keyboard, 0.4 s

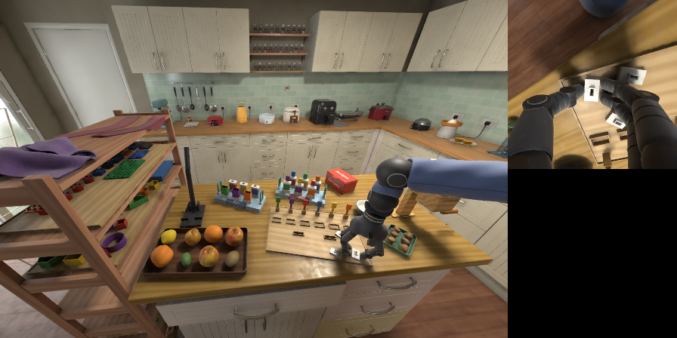R 397 610 413, -1 100 0, -87 -1 49, 27, tips 0 -26 177, 15 23 178, -15 25 178. Base. Head -5 30. Camera 640, 0 50 87, 100 1 0

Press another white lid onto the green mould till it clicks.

> r1 x20 thumb 0 3 0 index 0 -3 0 middle 0 -3 0
